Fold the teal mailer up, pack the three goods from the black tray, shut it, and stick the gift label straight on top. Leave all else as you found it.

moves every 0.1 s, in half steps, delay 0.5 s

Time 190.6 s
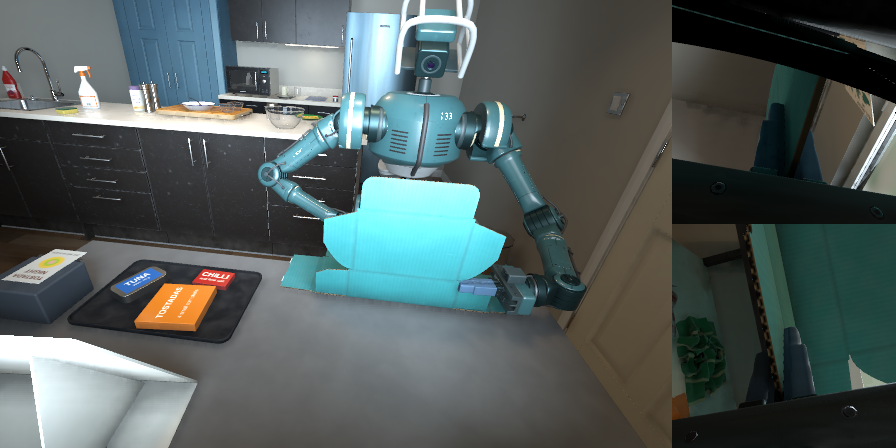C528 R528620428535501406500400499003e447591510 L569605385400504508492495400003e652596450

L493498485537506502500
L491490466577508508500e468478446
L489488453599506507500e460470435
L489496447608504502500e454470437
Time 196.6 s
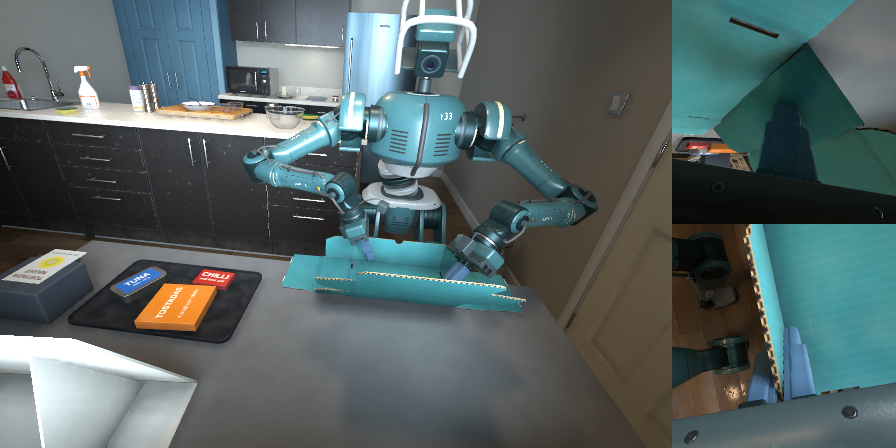C528 R529616426546589496489501401003e444572475 L559612384438571466529481406000e658579440

L500502500
hold
hold
L511490507500502500500
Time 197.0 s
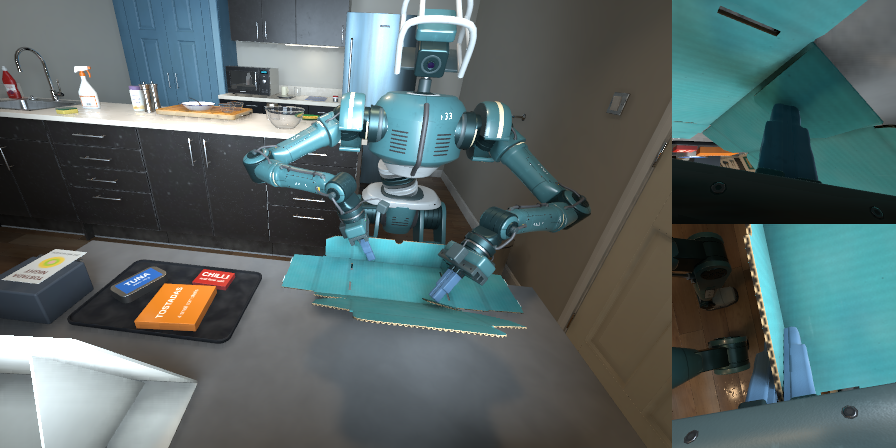C528 R529616426546589496489501401003e444572475 L557614383439571465532481407000e656580439

L534462521500510500500
L559442527500516500500
L575438518500520500500
L578446515501524502500
L574458533499526506500
L561472559499526508500
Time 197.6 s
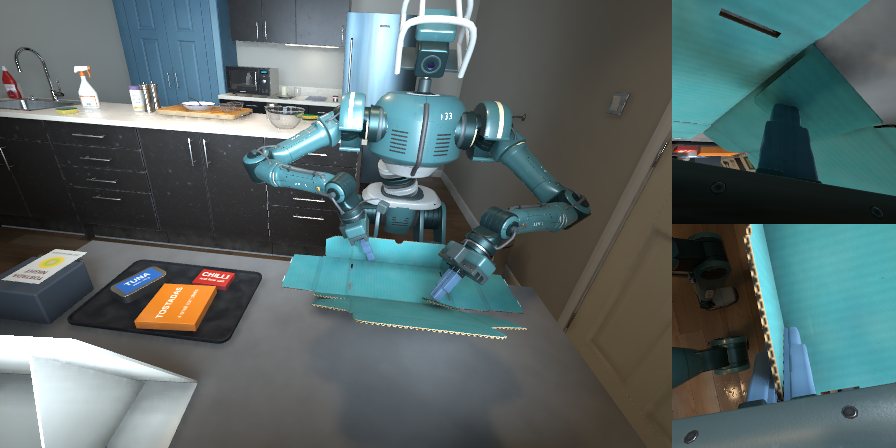C528 R529616426546589496489501401003e444572475 L558613383438571465531481407000e657580439

L546484581499522511500
L537492596498522514500
L535494600497520515500
L529498599498518514500
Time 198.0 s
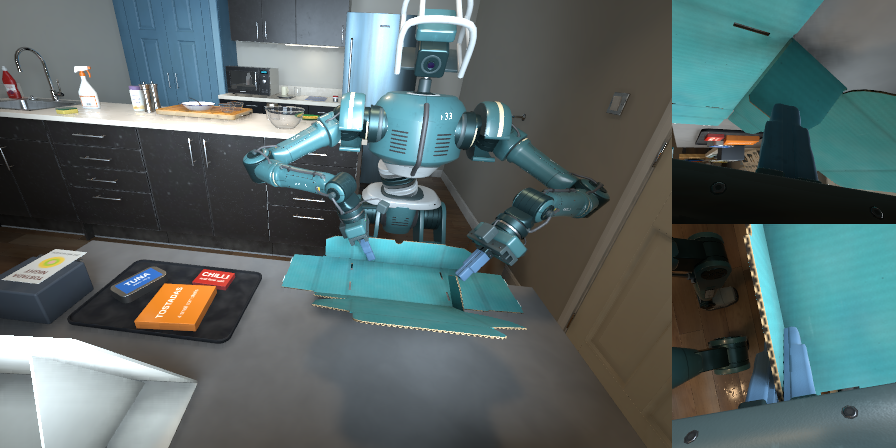C528 R529616426546589496489501401003e444572475 L572601388434570474518481403000e670572445

L516510599499516511500
L501528593499510508500
L487550578
L487566551
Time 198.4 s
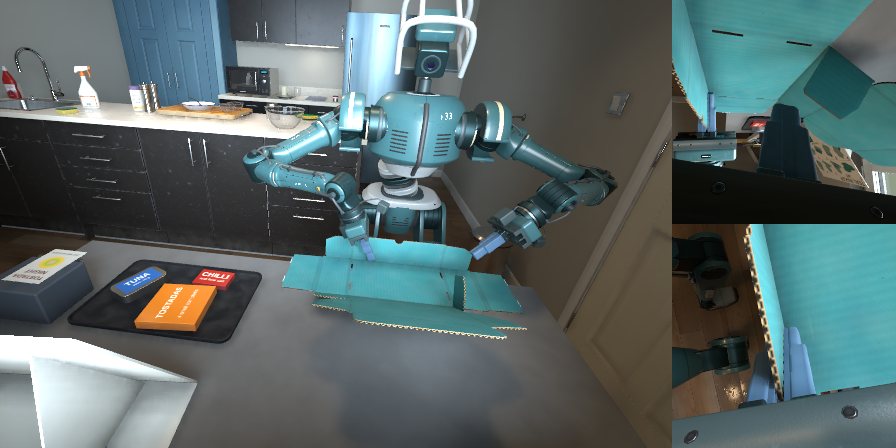C528 R529616426546589496489501401003e444572475 L583597405425564485502480402000e684568458

L499572506
L509562463
L509530427502502499500e478530469
L497506411500504500500e467532452
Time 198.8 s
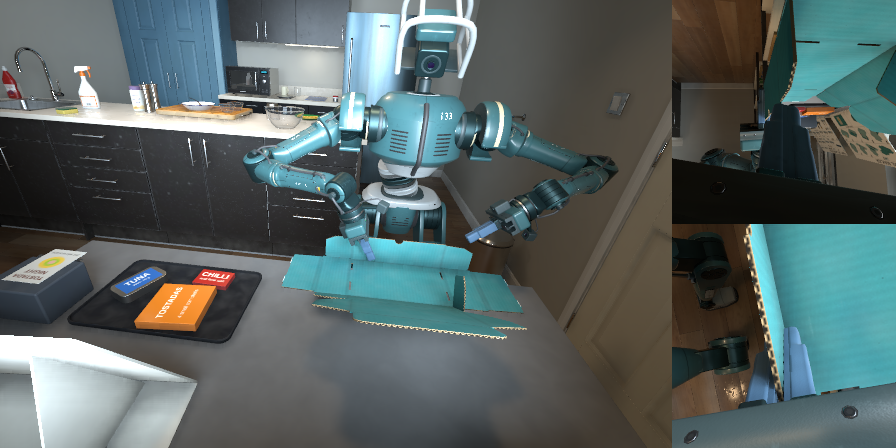C528 R529616426546589496489501401003e444572475 L587599425419558492494478403000e693562473

L463498417499504498500
L434498438499506498500
L412498472500510500500
L407500507500512500500
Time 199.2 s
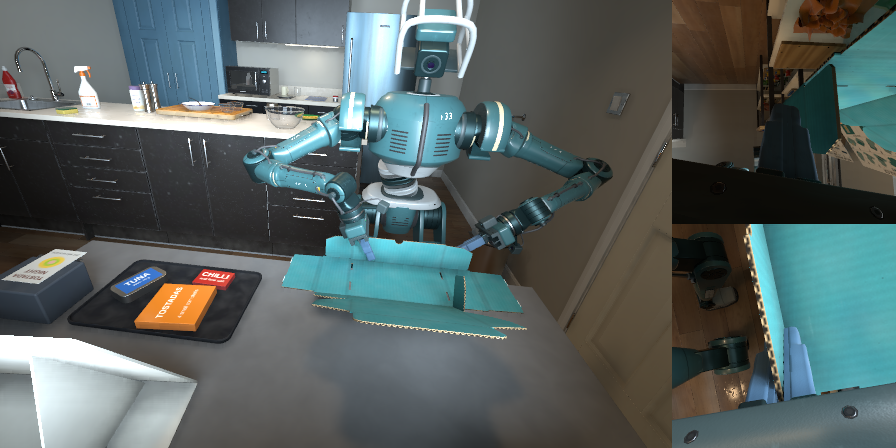C528 R529616426546589496489501401003e444572475 L586613428418557493493478403000e692567474

L414500546500514500500
L437500559500512500500
L468500537
L503498500500500500500
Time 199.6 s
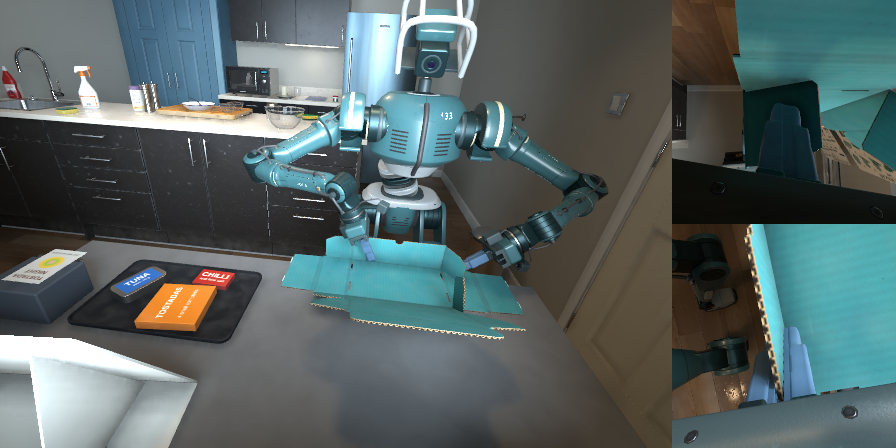C528 R529616426546589495488501401003e444572475 L579614412418557496489479403000e682576462

L538494460500492500500
L566484441500488500500
L582464456500486500500
L580444483500488500500
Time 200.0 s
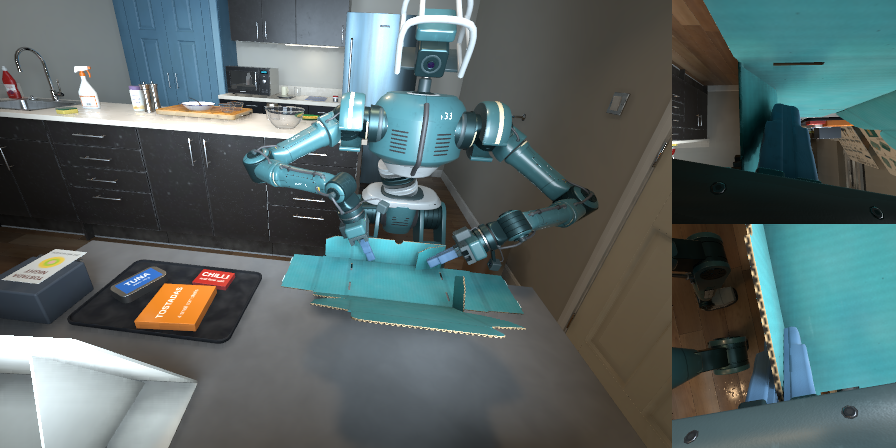C528 R528616426546589496489501401003e444572475 L562614418418558504480479404000e672582453

L564424501500492500500
L542426508500496500500
L519458505
L505488504
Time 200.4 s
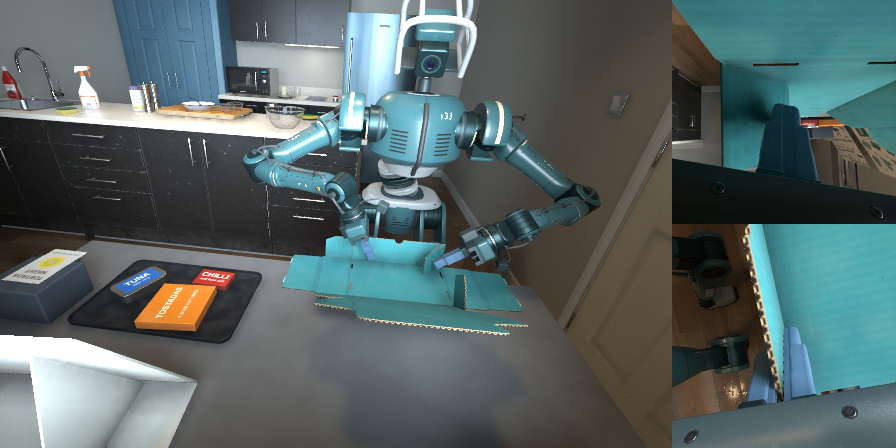C528 R529617426546589496490501401003e445572475 L568612413418558501484479404000e675580455

hold
L499500498
L493500491502500506540
L477498467508502519540
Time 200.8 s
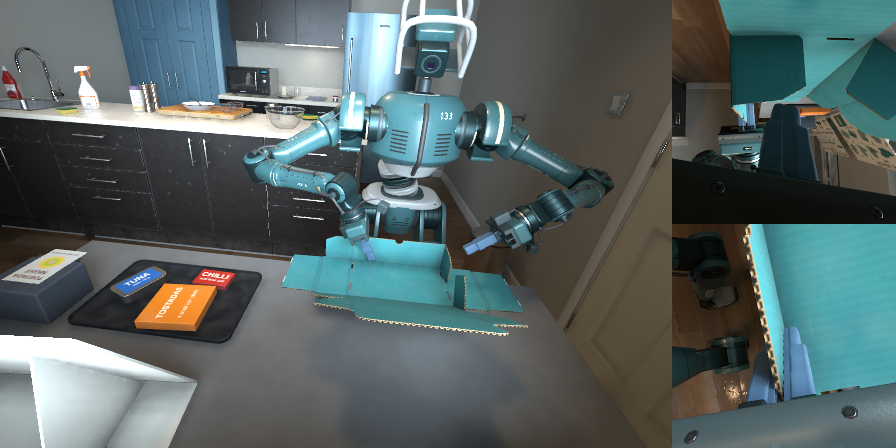C528 R529617426545589496489501401003e445572475 L582598411419558495491478403000e685569462

L463496450513502530540e461540470
L459496444516504533540
L459494444516504533540
L459494444516502533540
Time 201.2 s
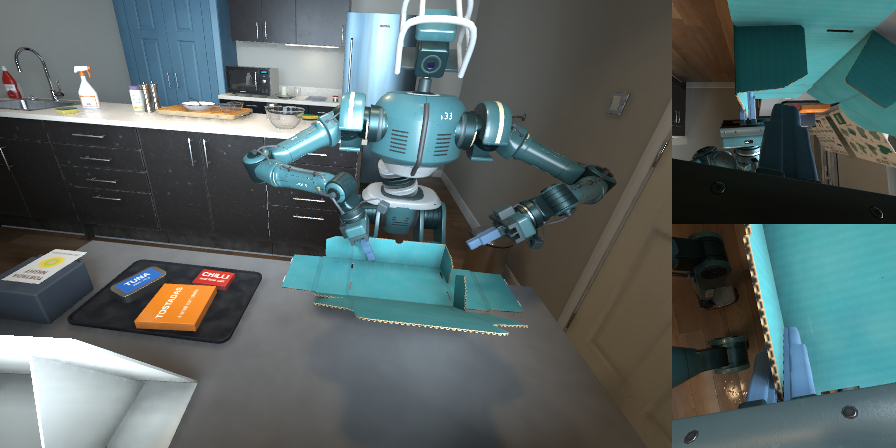C528 R529617426545589496489501401003e445572475 L583596412419558495491479403000e686569462

L459494444516502533540
L461494444514502535500
L467500447513502530500
L473514455510502523500
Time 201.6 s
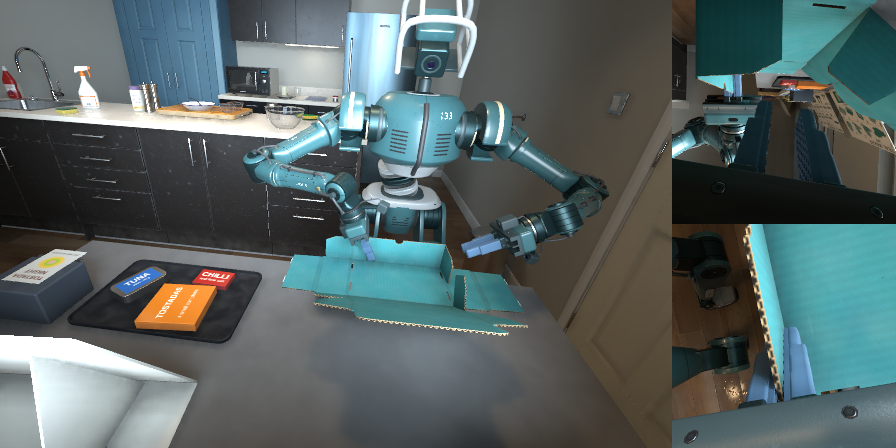C528 R529617426545589496489501401003e445572475 L577596404410545500492484402021e678576456

L481526469507500515500
L491536489503500508500
L498532507
L501512524
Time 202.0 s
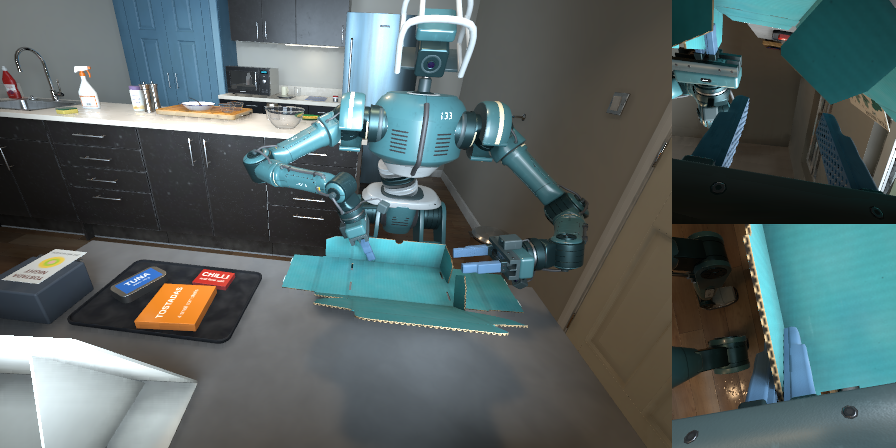C528 R529617426545589496489501401003e445572475 L568594391402516507492495400062e663587449

L504494535
L505490539
L503492543e535500526
L504498545
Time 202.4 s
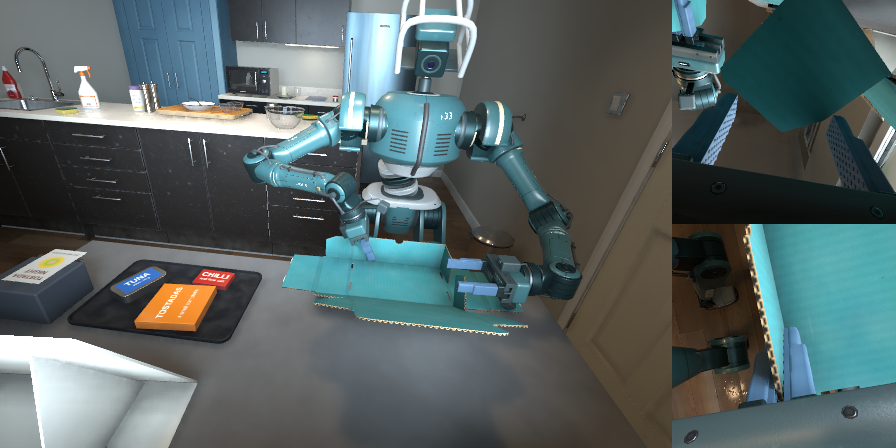C528 R529617426545589496489501401003e445572475 L564599384400503509491500400075e652592446

L503504543
L504510540
L502516539
L503528530
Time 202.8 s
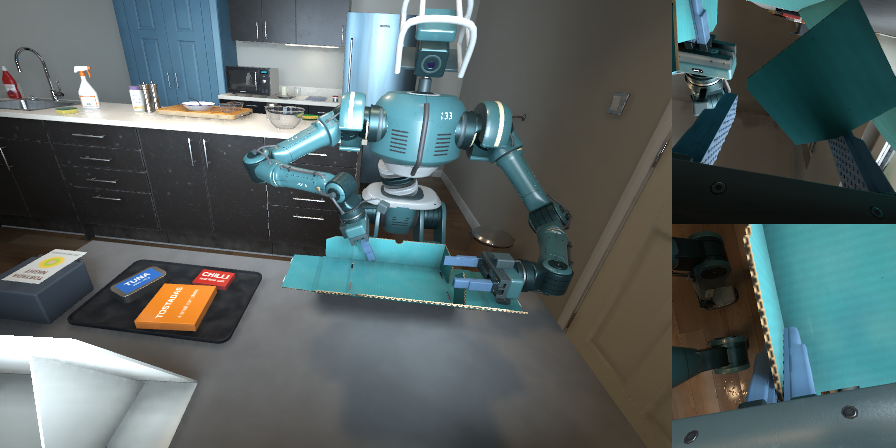C528 R529617426545589496489501401003e445572475 L564600390400503509491499400075e656594451

L503532520
L502528509
R500502497503502500500
hold
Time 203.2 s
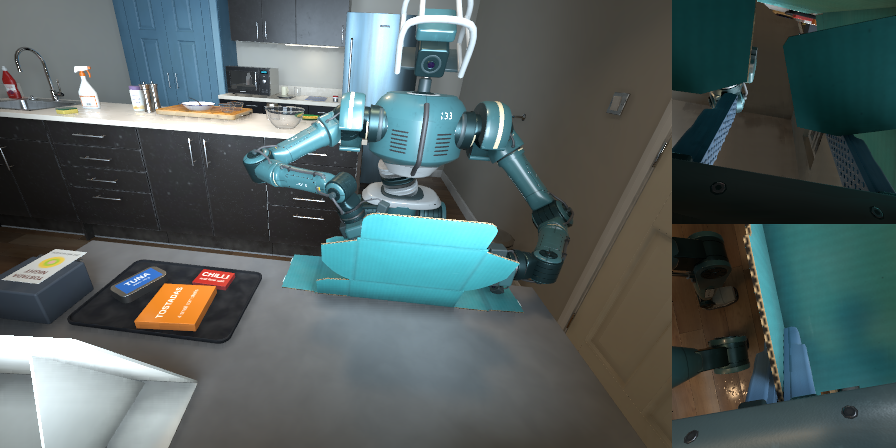C528 R529617426545589496489501401003e445572475 L565599400400503508492499400075e663594457

hold
R500502497503502500510
R500502497503502500509
hold
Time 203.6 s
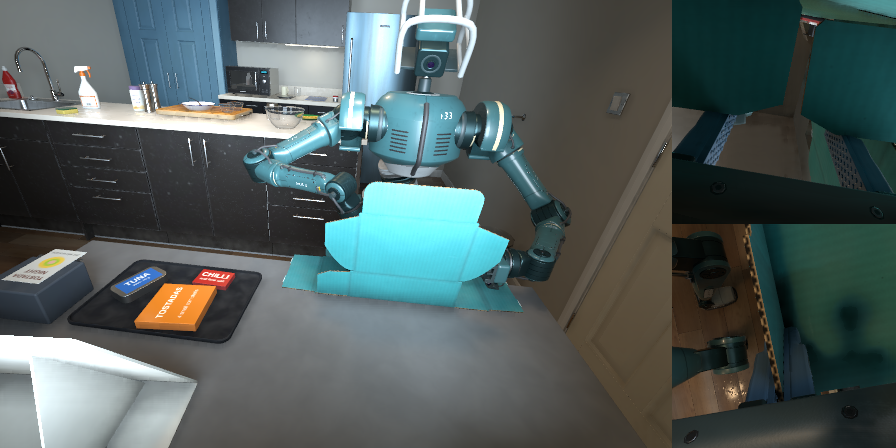C528 R529617426545589495489500401003e445572475 L565601405400502508492498400072e664596460

hold
R494488499
R479458499
R466432499
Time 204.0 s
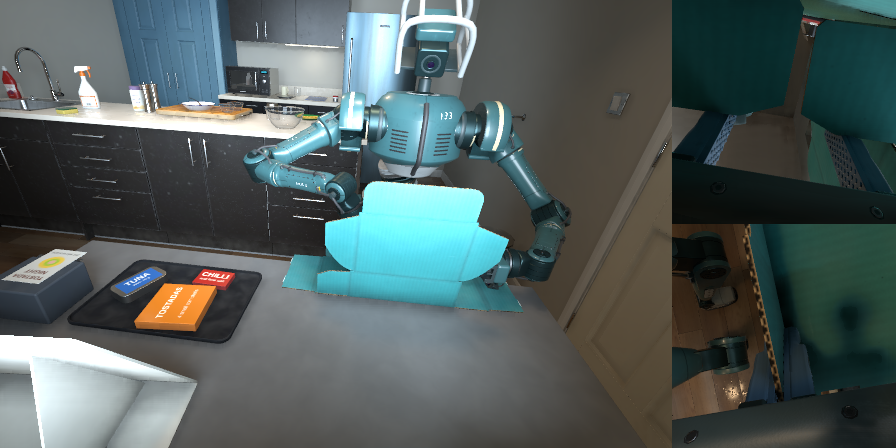C528 R529617426545589496489501401003e445572475 L565601405400502508491499400072e664596460

R463422501
R463428501506508498500
R458442498518528491500e477462526
R455460494530548487500
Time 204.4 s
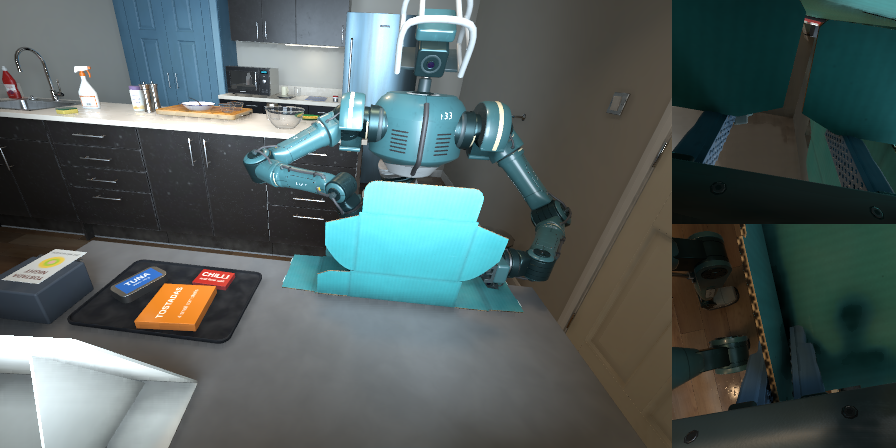C528 R528616427545589496489502401012e445572475 L565601405400502509491499400073e664596460

R457478493539564482500
R461490492544572481500
R459494489545576480500
R459492489544574478500
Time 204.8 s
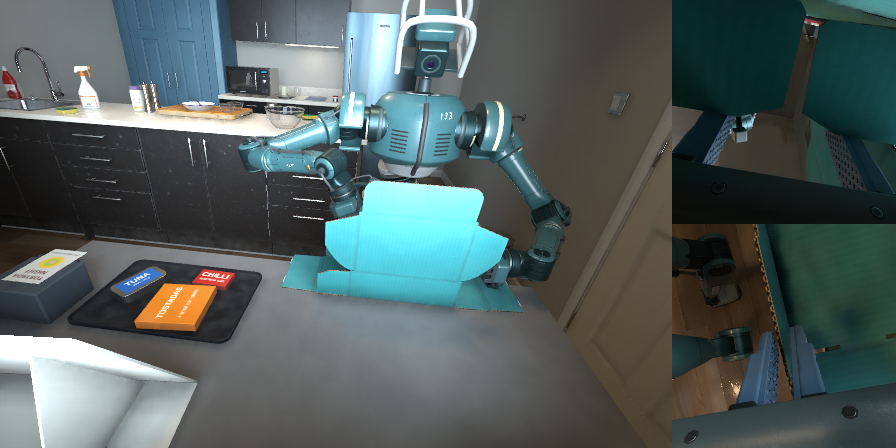C528 R520600427546589496486503401012e440564478 L565601405400502509491499400073e664596460

R459492489544574478500
R459494486545574480500
R457498480545574480500
R453508463539570482500
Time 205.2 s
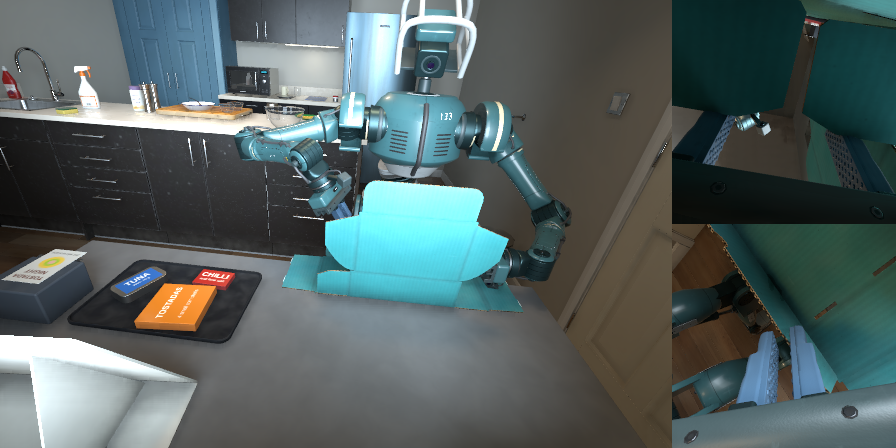C528 R511594426555583497448532421012e435559486 L565601405400502509491500400073e664596460

R450524433529556488500
R451540408518542491500e511522459
R457550396508526497500
R466552392501514502500
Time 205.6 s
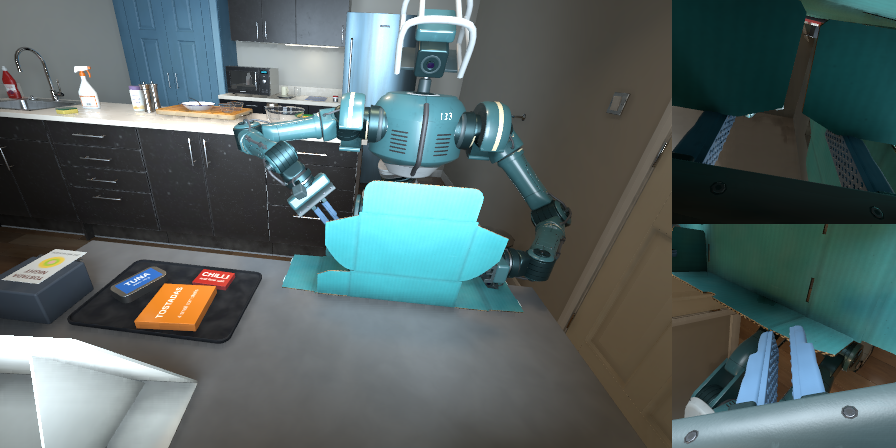C528 R502592424565575490426562474012e432555496 L565601405400502509491500400073e664596460

R480552389
R500548393
R536544406498498501500
R553532428
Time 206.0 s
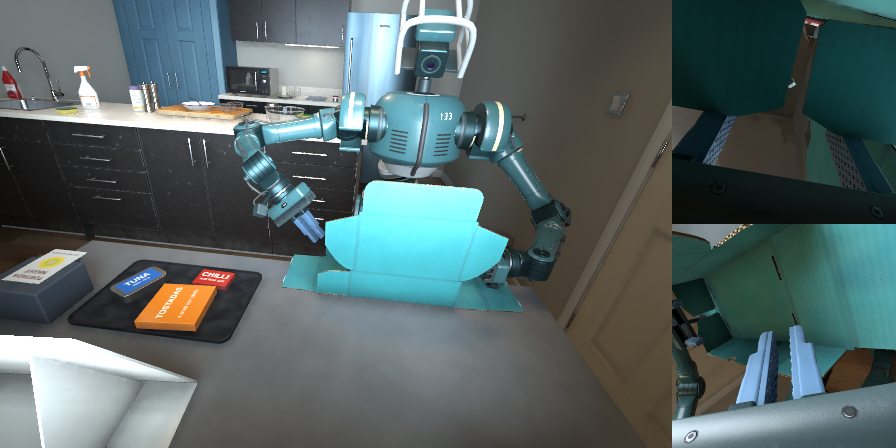C528 R491596411567571478433571521012e433556494 L565601405400502509491500400073e664596460

R536518462
hold
R502502499498498501500
hold
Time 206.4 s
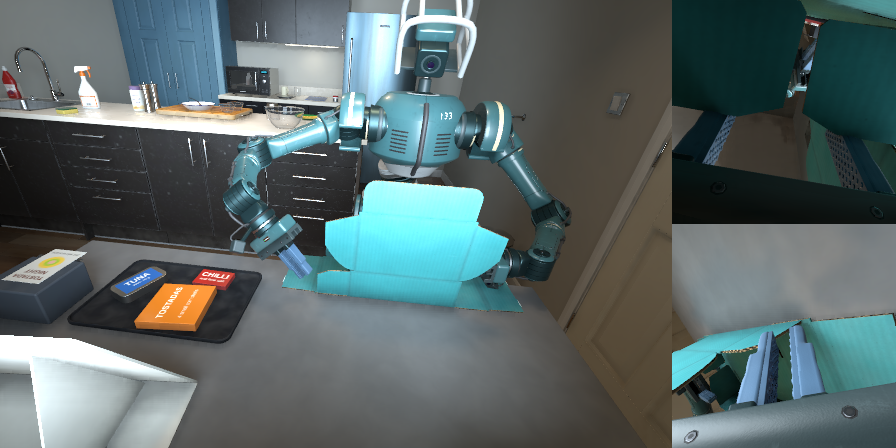C528 R487607388566571475435571526012e442565476 L565601405400502509491500400073e664596460

hold
hold
hold
R499502496
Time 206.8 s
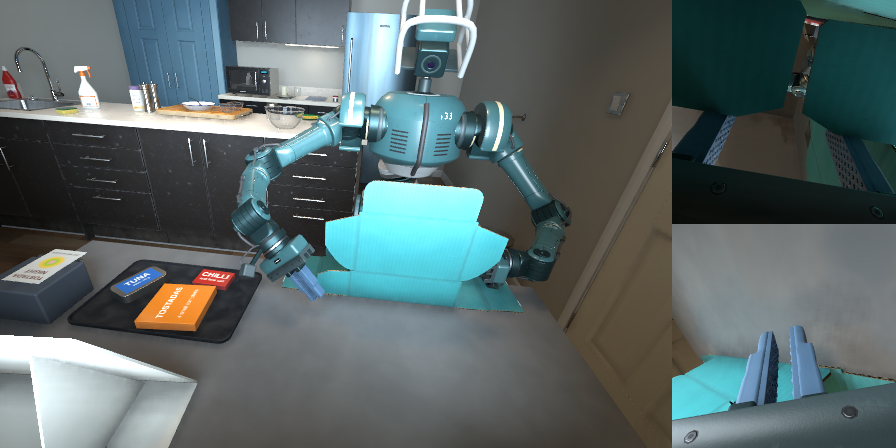C528 R494611378566571475434571526012e448569466 L565601405400502509491500400073e664596460

hold
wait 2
R512508531500502500488
R522514564500506500500e460496562
R524510583500512500500e451484577
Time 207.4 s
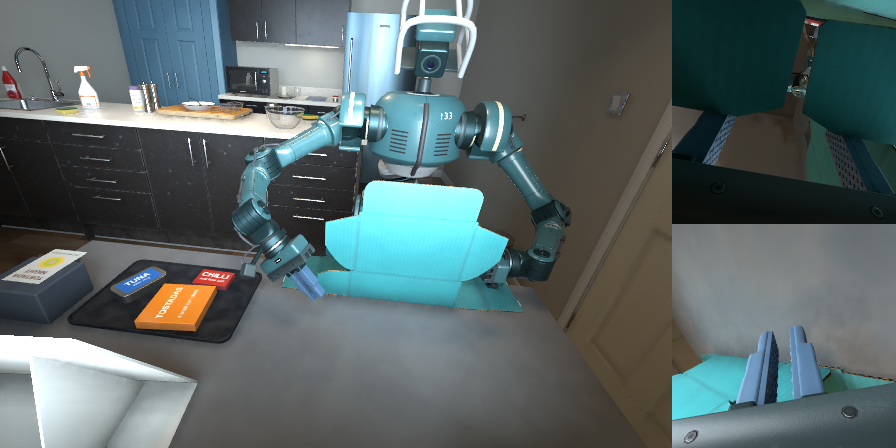C528 R494611378566571475434571525012e449569466 L565601405400502509491500400073e664596460

R528504585500514500500
R547502573500518500500
R566502552502520499500
R584502523502524499500
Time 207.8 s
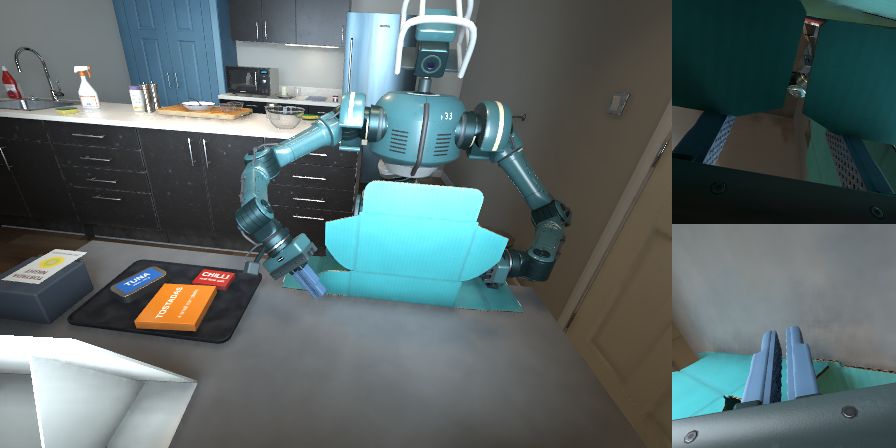C528 R496612383566571474434571525002e447569469 L565601405400502509491500400073e664596460

R588502492501526502500
R580500456500526500500
R565500437500522500500
R537500453500512500500
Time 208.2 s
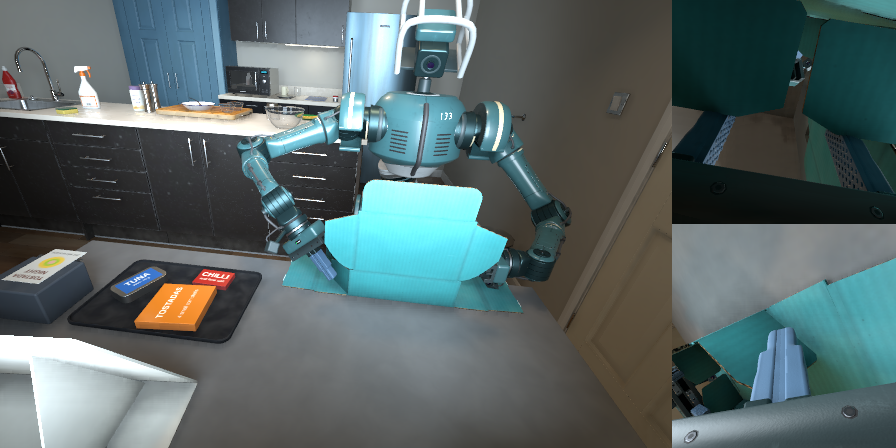C528 R503613399562571466437571533000e438565484 L565601405400502509491500400073e664596460

R509500485
R472492527500492500500
R443480554500482500500
R425470551502476499500
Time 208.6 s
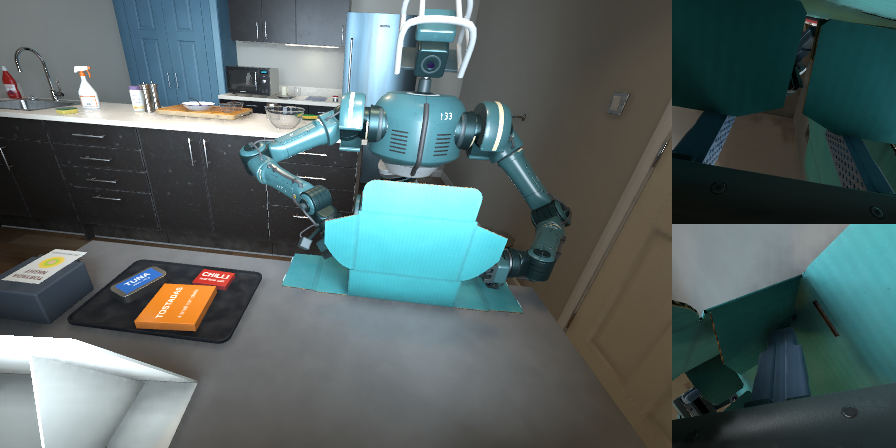C528 R521613396555571456445571544000e441568479 L565601405400502509491500400074e664596460

R420462537502472499500
R431456549500470497500
R454456574500470497500
R469460590502472499500
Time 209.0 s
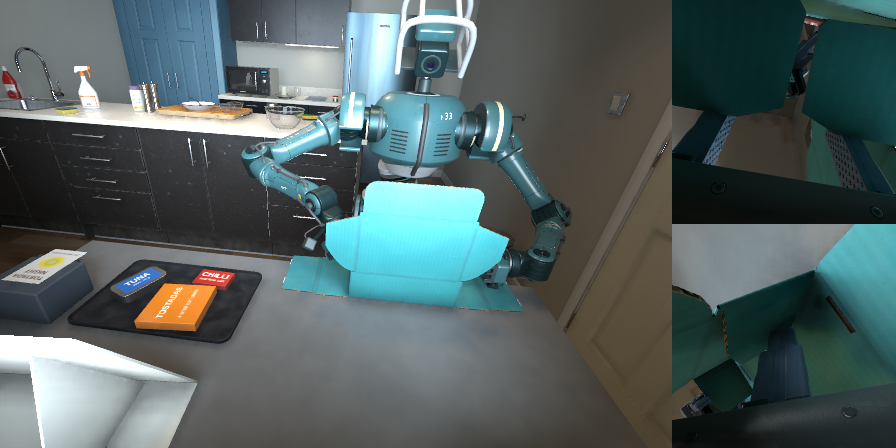C528 R520611396555571456444570544000e443569476 L565601405400502509491499400074e664596460

R480466594502474499500
R495482598502478499500
R510500594502484499500
R523532581
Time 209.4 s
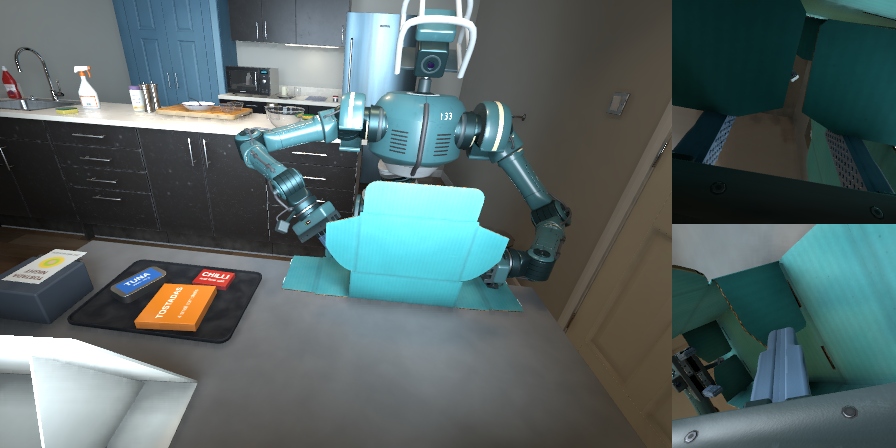C528 R505603407563571468437571532000e435561489 L565601405400502509491500400074e664596460

R526558559
R509570518
R488570479500498500500
R476544440
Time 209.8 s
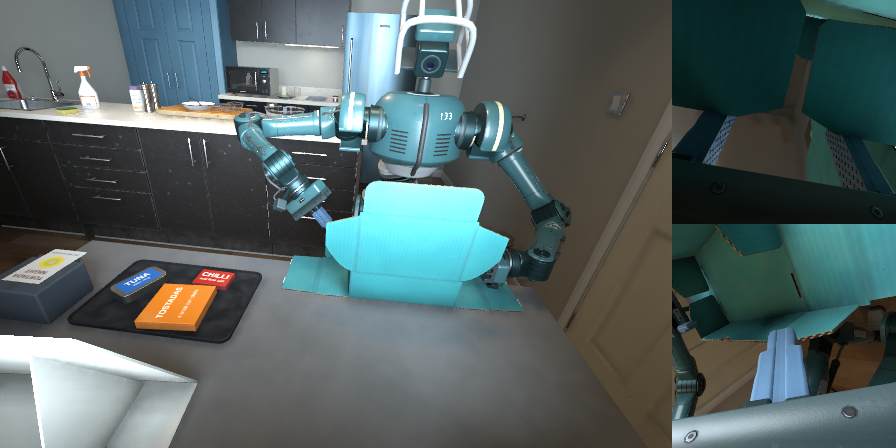C528 R502597428567571479432571520000e431551504 L565601405400502509491500400074e664596460

R479516415501496502500e509546440
R509502407501496502500e517548421
R543500416501496502500
R573500443500492500500 L501524502500500497500
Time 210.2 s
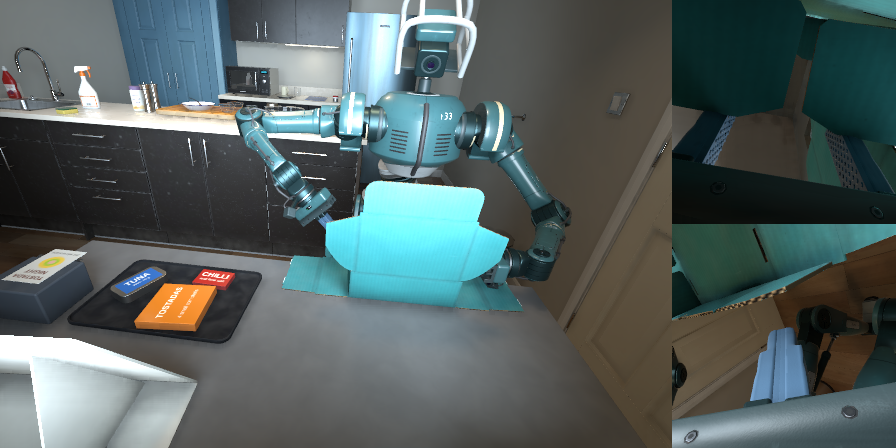C528 R505609437568571480432571519000e430548510 L565601405400502509491500400074e664596460

R590500475498488501500
R591502515498486501500
R582500543500488500500
R547500534
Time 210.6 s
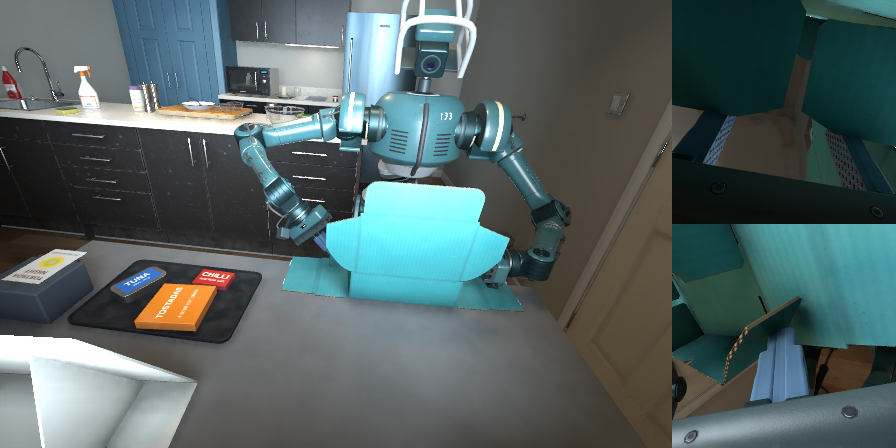C528 R505613420569571483431571518000e433558497 L565601405400502508492500400073e664596460

R512500509
R466498476500504500500
R432492454500510500500
R413474464502512499500
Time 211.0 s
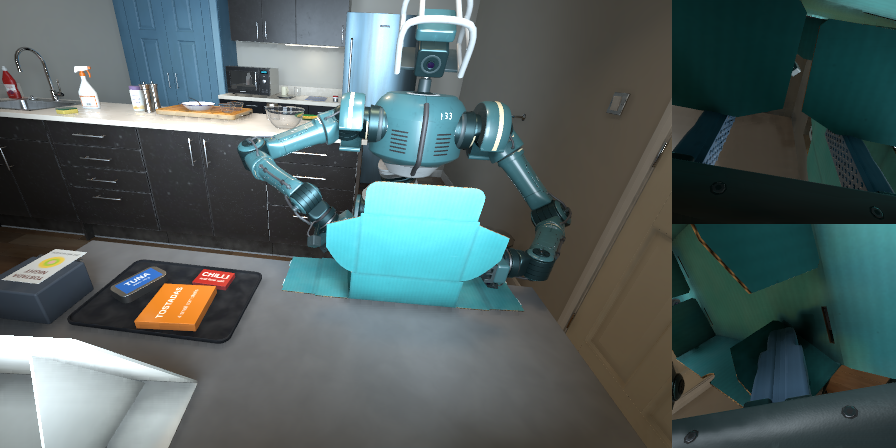C528 R523613418569571489430570511000e438566483 L565601405400502508492500400073e664596460

R408460483502512499500
R405460485500510500500 L502524499
R411468480500506500500
R443482486
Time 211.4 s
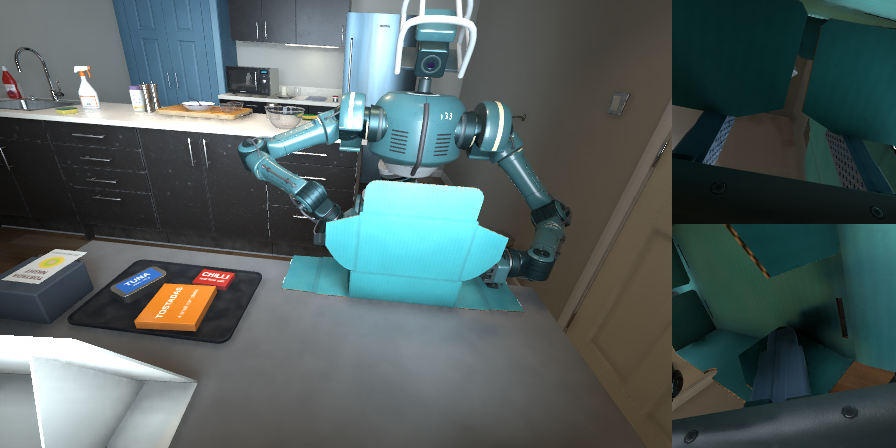C528 R522612418569571488430570511000e439566483 L565601405400502508492500400073e664596460

R481496495
hold
hold
hold
